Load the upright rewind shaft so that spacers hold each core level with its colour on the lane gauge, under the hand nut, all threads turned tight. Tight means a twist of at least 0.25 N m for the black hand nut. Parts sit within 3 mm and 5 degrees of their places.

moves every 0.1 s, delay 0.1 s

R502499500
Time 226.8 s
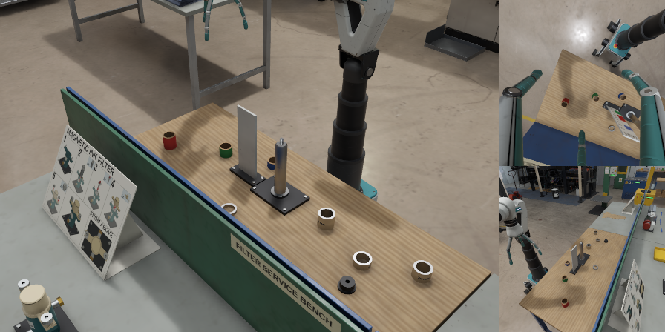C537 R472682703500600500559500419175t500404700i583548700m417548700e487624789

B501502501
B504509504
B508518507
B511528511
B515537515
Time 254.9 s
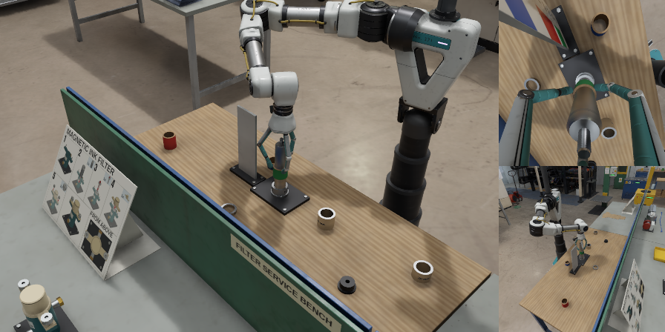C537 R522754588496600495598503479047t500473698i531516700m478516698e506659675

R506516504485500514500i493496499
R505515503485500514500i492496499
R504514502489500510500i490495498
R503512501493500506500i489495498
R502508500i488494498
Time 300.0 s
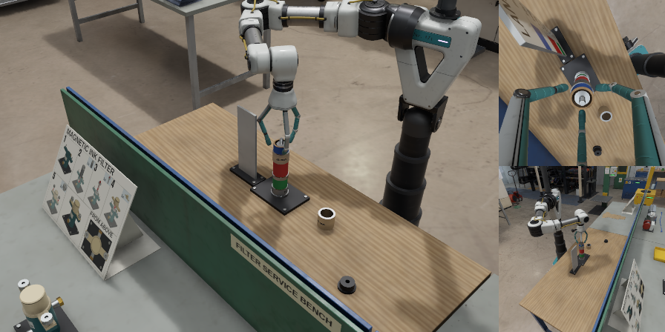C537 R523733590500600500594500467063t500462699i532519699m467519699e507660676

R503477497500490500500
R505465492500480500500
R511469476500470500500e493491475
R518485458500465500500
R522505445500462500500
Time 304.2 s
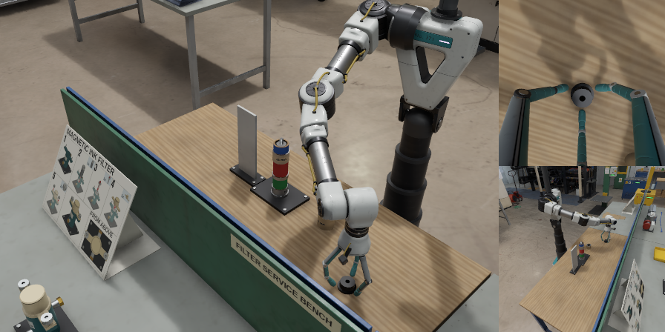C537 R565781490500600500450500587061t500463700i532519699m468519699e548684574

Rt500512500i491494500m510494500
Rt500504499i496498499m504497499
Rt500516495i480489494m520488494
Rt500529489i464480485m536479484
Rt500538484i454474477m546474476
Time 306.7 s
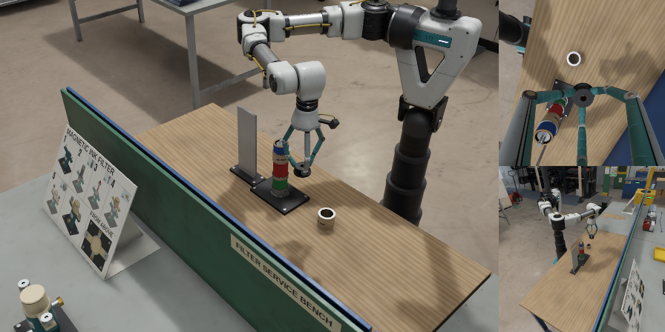C537 R536728558500600499419499441031t500480697i521512698m481511698e504656639

R481466555501465500500m549477474
R481466556501465500500
R481466554501466500500e510489560
R483470547501470500500
R487476538501475500500i451473474m546476475
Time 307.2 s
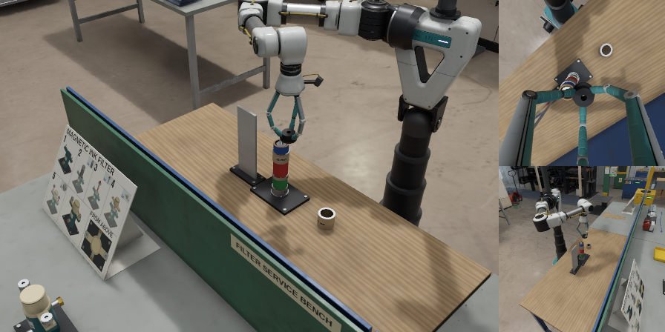C537 R527714582500600499458499409031t500480697i523511698m483513698e504652665

R493485523501484500500i449475473m545475475
R497492511
Rm544474475
hold
hold
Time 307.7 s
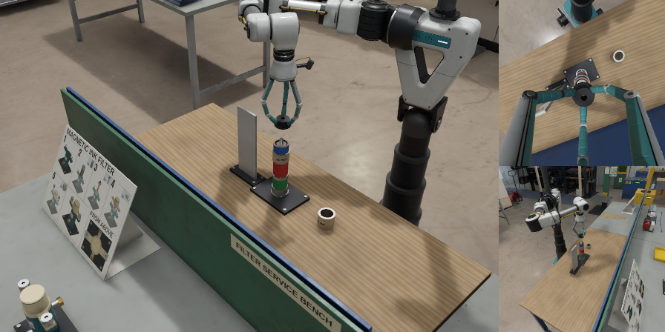C537 R523709590501600500476500403031t500480697i523511698m484513698e507650676

Rt500533488i448475473m544474475
hold
hold
hold
Rt501532488i450476474m544475476
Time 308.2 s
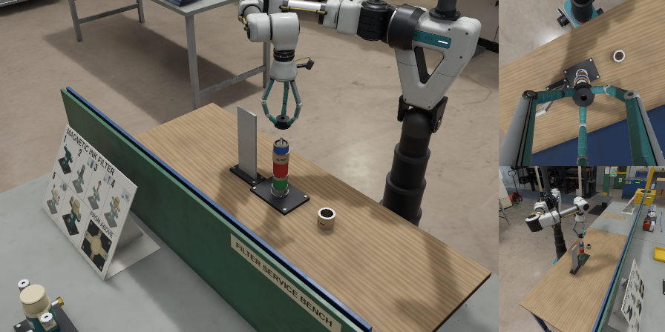C537 R523709590500600500476500403031t500480697i522512698m483512698e507650676

Rt501531489m543475477
R502505500t501531489i451477475
R501518501
R501529502t501530489m543477477
R501532502t501529490i453477476m543478478
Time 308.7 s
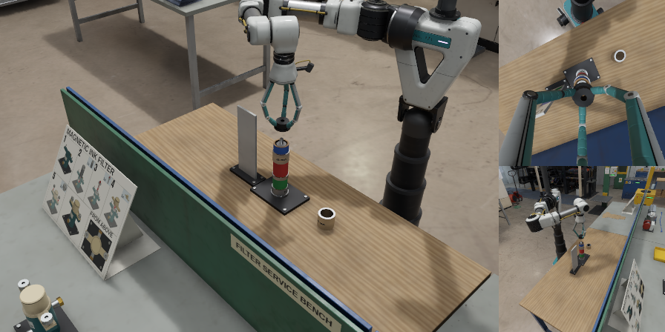C537 R523713590500600500476500403031t500480697i521513698m482512698e507651676

R501526501
R502517500500500501500t501528491m542478479
R502510500t501528490i454478477m541478479
R502507500t501527491m540479480
R502507501t501526492i456479479m539480481
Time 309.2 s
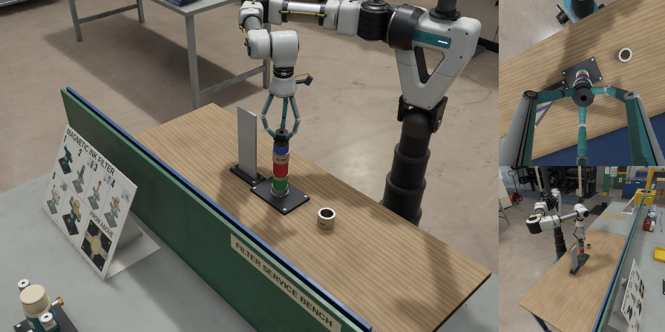C537 R523722590500600500476500403031t500480697i521513698m482512698e507654677

R501507501t501525492i457480480m538480482
R501506501t501524492i458480480m537481482
Rt501523492i459481481m536482483
Rt501522493i460482482m534483484
Rt501522493
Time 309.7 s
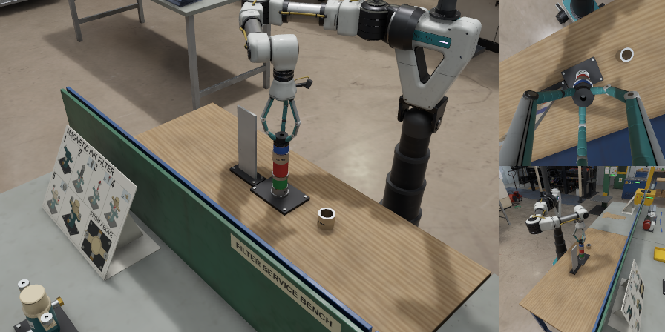C537 R523725591500600500476500403032t500480698i521513698m482512698e507655677

Rt501522493m535483484
hold
R501500500500503500500
R502500500500522500500
R502500501500546500500
R503501501500564500500e501498502
R504501500501572500500
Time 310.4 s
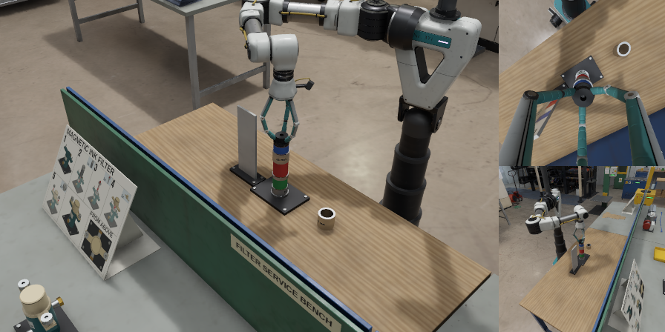C537 R523725591500600499456500410032t500480698i521513698m482512698e507655678

R504500500501575500500
R504501500500575500500t501522493
R504501500500575500500t501521493
R504500499500575500500t501521493e500500502
R503500499500575500500t501521493e500498500
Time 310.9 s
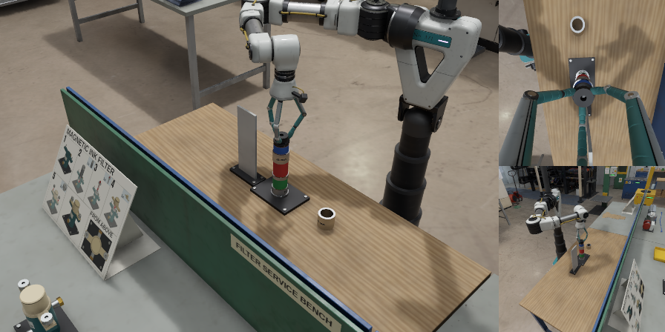C537 R524725590500600500400500496032t500480698i521513698m482512698e507655677

R503500499500575500500t501522493
R503501499500575500500t501522493i459481481
R502501498500575499500t501522493
R502501498500576499500t501522493
R502500498500576499500t501521493e500499501
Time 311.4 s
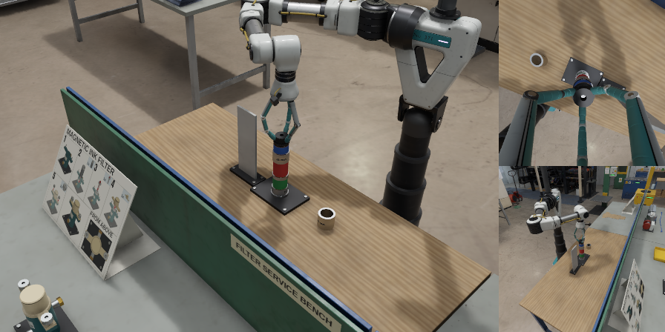C537 R524725589499600500451500587032t500480698i521513698m482512698e507655676

R502500499500575500500t501521493
R501500499500575500500t501521494i460482482
R501501499500575500500t501522493i459481481
R501501499500575500500t501522493
R501501499500575500500t501521493i460482482m534483485
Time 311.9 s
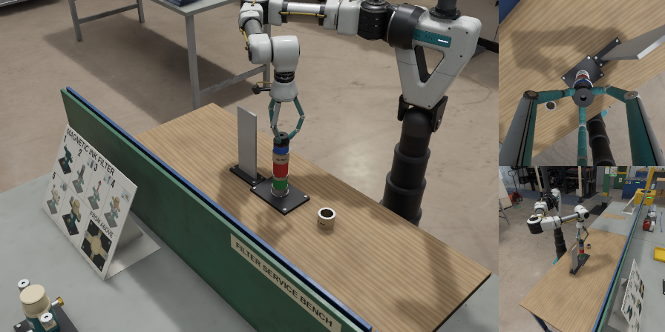C537 R524725589500600500556500583032t500479698i521513698m482512698e507654675

R501500500500575500500t501521493m534484485e501499504
R500500500500575500500t501521493
R500500500499575500500t501521493
R501501501499575500500t501521494
R501501501499575500500t502521494e502500506
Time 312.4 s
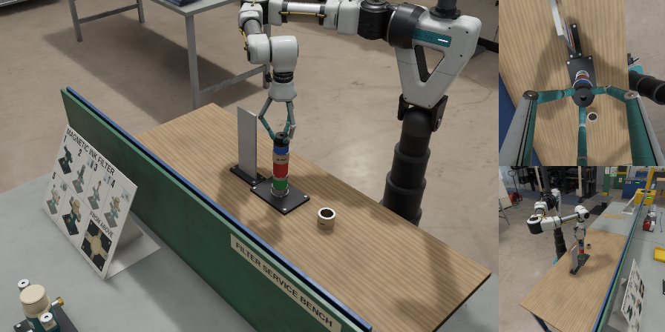C537 R523725589500600500599500488032t500479698i521513698m482512698e507654676

R501501501500575500500t502521494
R501500501500573500500t502521493i460483482m533484485
R501500501500553500500t502520494i461483483m533485486
R501500500500530500500t502520494m532485486
R501500500t502520494
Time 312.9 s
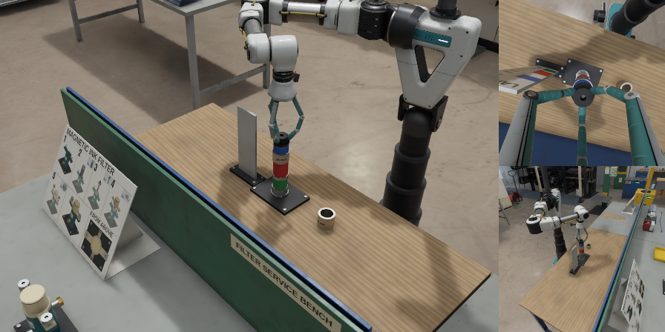C537 R523725590500600500540500408032t500479698i521513698m482511698e507655677

Rt502520494
Rt502520494i462484483
Rt502520494
Rt501511497i478491493m518492494
R501501500500499500500t500501500i498499500m502499500
R501501500500498500500t500499500i501500500m499500500
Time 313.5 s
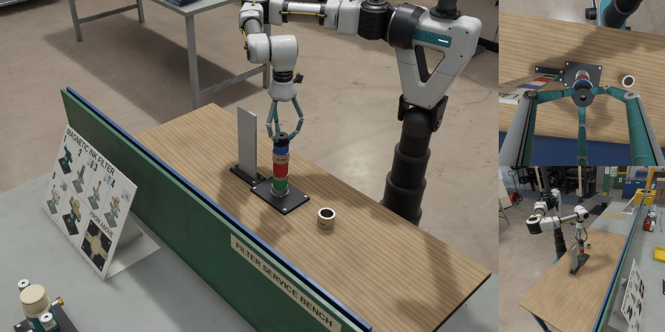C537 R523725590500600500531500405033t500479698i521513698m481512698e507655677

R501501500500496500500t500498500i501501500m499501500
R502500500500485501500t500498500i501501500m499501500
R503499499500462501500t500498500i501501500m498501500e500497502
R504498499500442500500t500495500i504502500m495503500
R504498499500430500500t500494501i504502501m495503501
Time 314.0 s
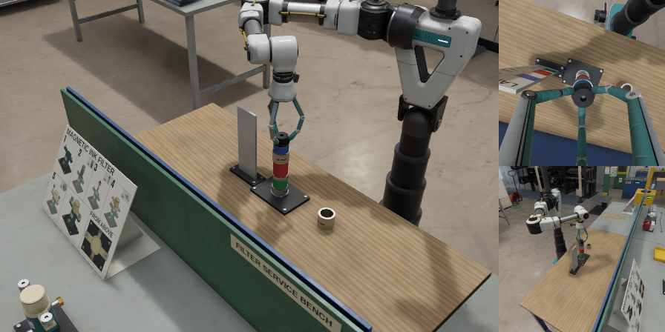C537 R523726590500600500555500417039t500475699i524515698m478512699e507655677

R504499500500426500500i503501501
R503499500500425500500i500500501
R503499500500425500500t500499500
R502499500500425501500e500498503
R502499500500425501500
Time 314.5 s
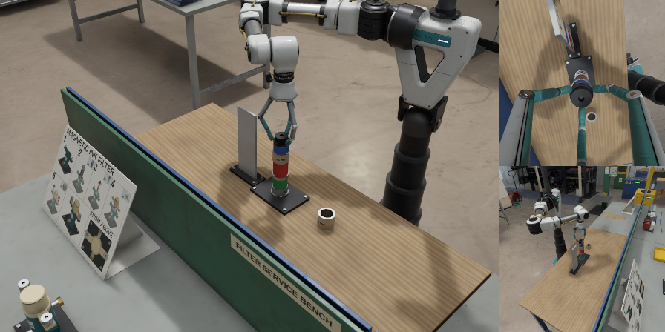C537 R524726590500600500598500521049t500469699i527516700m474515699e507655676

R502499500500425501500
R502498500500425500500
R501499500500425500500
R501499500500425500500e501499503
R501499500500425500500
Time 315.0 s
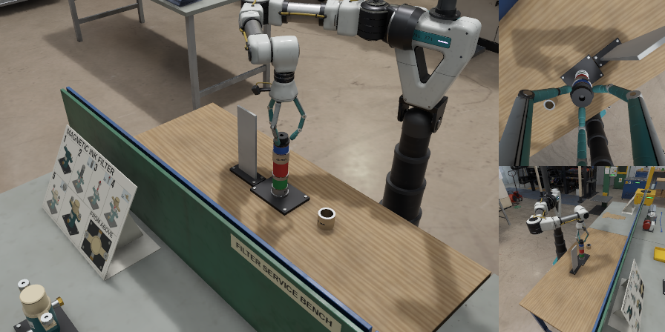C537 R524726590500600500535500594049t500469699i527516700m474515699e507655676

R502498500500425500500
R502499500500425500500
R502499500500424500500
R502499500500424500500e501500503
R502498500500425500500
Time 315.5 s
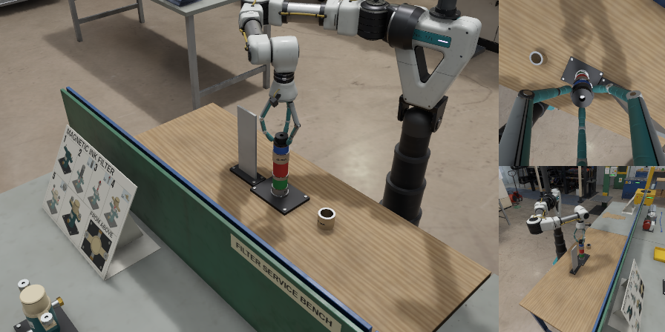C537 R524726590500600500431500572049t500469699i527516700m474515699e507655676

R502499500500425500500
R502499500500425500500
R501499500500425500500e501499504
R501499500500425500500
R502499500500425500500
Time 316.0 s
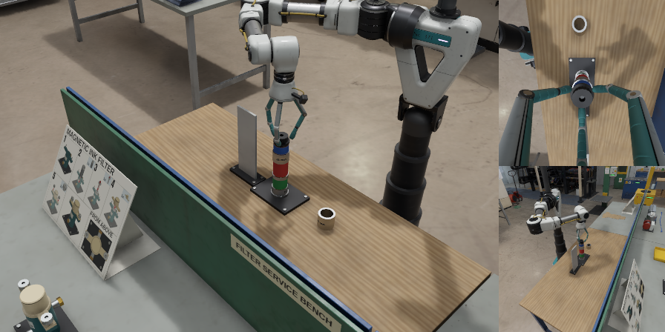C537 R524726590500600500408500460049t500469699i527516700m474515699e507655676

R502499500500425500500
R502499500500425500500
R501499500500436500500e501499503
R501498500500459500500
hold
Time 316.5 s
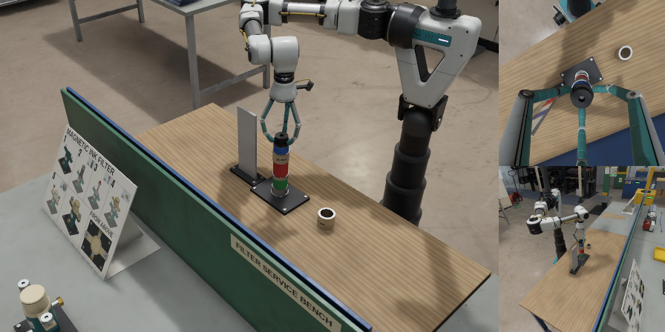C537 R524726590500600500478500402049t500469699i527516700m474515699e507655676

hold
R502499500
hold
Rt500502500i498499500m502499500
Rt500505500i496497500m504497500
R502499500500501500500i496497500
R502499500500502500500t500505500i496497500m504497500
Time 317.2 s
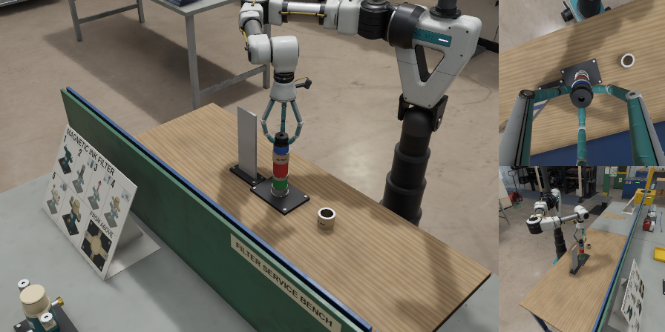C537 R524726590500600500487500401045t500472699i525515699m475514699e507655676

R502499500500505500500t500501500i499499500m501500500
R502499500500524500500t500509497i488493496m513493496
R502499501500548500500t500519494i476486491m525485491
R502499501500566500500t500519494m525484490
R502499501500573500500t500523492i471484488m531481487e501499503
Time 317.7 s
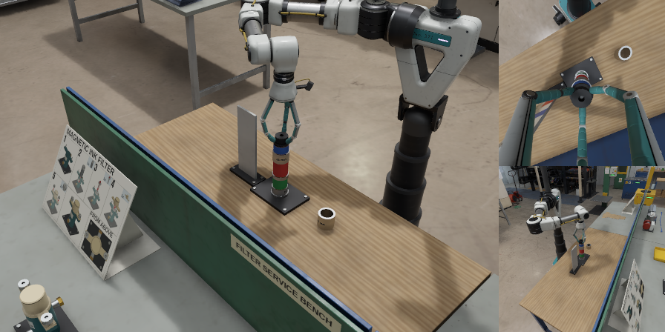C537 R524726590500600500463500407037t500476699i521512699m478514700e507655676

R502499501500575500500t500526491i466481485m535478484
R502499500500575500500t500530488i461478481m540475480
R502499500500575500500t500528490i462479483m538475482
R502499500500575500500t500527490i463480483m537475482
R502498500500576499500t500526491i464481484m535476484e500498503
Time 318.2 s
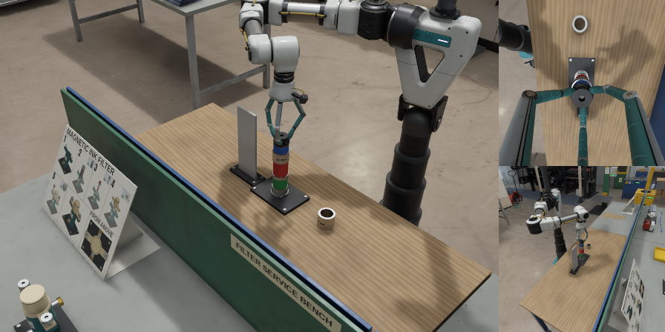C537 R523726590499600500400499490036t500478698i522511699m479516699e507655677

R502498500500576499500
R502499500500576499500
R502499500500575499500
R502499500500575500500
R502499500499575500500e501498505
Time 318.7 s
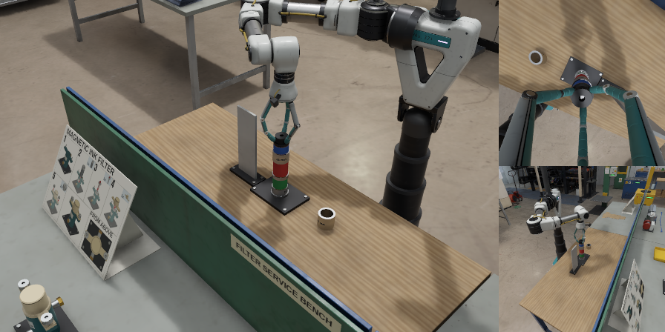C537 R524726590500600500447499585036t500478698i522511699m479515699e507655676

R502499500499576500500
R502499500499576500500
R502499500499576500500
R502499500499575500500
R502499500499575500500
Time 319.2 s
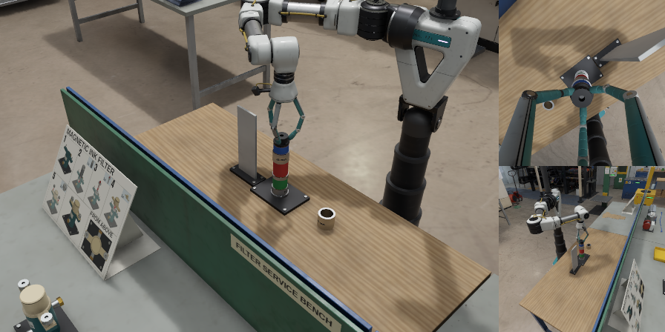C537 R524726590500600501553499585036t500478698i522511699m479515699e507654676

R502499500499575500500e501498505
R502499500500575501500
R502499500500576501500t500530489i460479481m539474480
R502499500500576501500t500528490i462480483m537475482
R502499500500576501500
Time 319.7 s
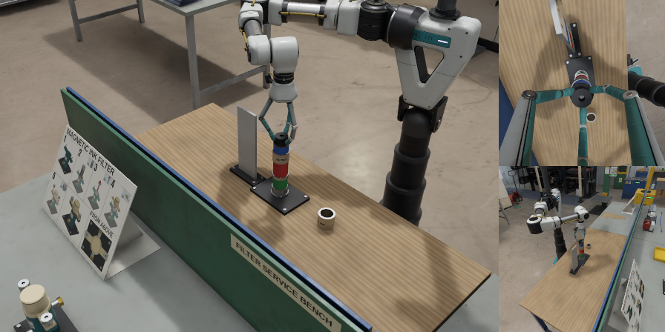C537 R524726590500600501599500490036t500477698i522511699m479515699e507654676

R502498500500575501500t500532487i457477479m542473478
R502499500500572501500t500526491i464481484m535477484e501500503
R502498500500553501500
R502498500500529501500
hold
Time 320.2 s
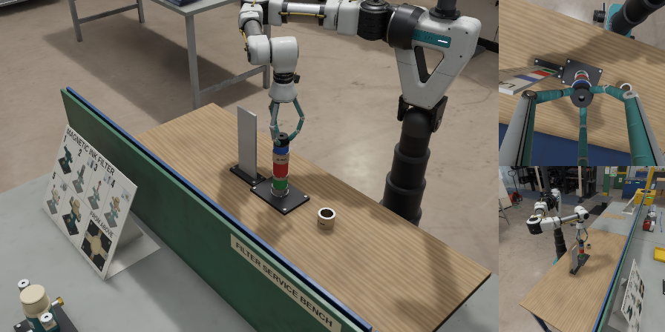C537 R524726590500600500540500409036t500477698i522511699m479515699e507655676

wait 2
Rt500530489i460479481m539474480
Rt500534486i455476477m544471476
R503498500t500528490i462480483m537475482
Rt500526491i464481485m535477484
Ri464481484
Rt500530489i460479481m539474480
Rt500534486i455476477m544471476
Rt500538484i451474473m548469472
hold
Rt500537485i451474474m548469473
Rt500528489i461479482m538475481
R503497500501499500500t500509497i483492494m516488494
R503498500501497500500t500494501i502503500m497498499
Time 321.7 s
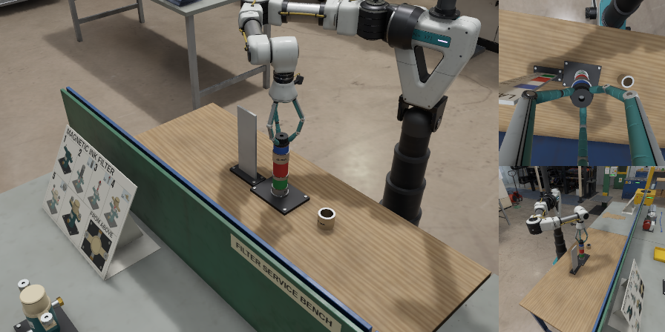C537 R524726590500600499532499405036t500478698i522511699m479515699e507655677

R503498500501493501500t500492502i505505501m494500500
R502498501501474501500t500491502i507506501m493501500
R502498501500452501500t500495501i505504501
R501499500500434500500t500499500i501501500m499501500e501499504
R501499500500427500500t500501500
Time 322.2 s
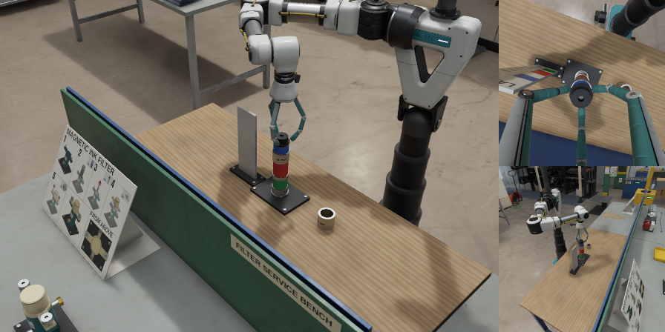C537 R524726590500600500564500423051t500468700i527516700m472515699e507655676

R501498500500425500500
R502499500500425500500t500501500
R502499500500425500500
R501499500500425500500
R501498500500425501500i500499500e501498503
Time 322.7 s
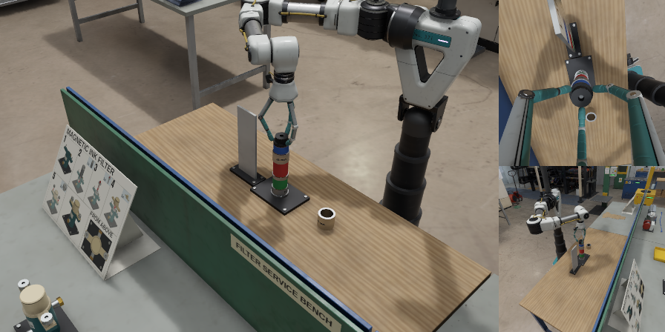C537 R524726590500600500599500512050t500469700i527516700m473516699e507655676

R502499500500425500500
R502499500500425500500
R502499500500425500500
R501499500500425500500
R502499500500425500500
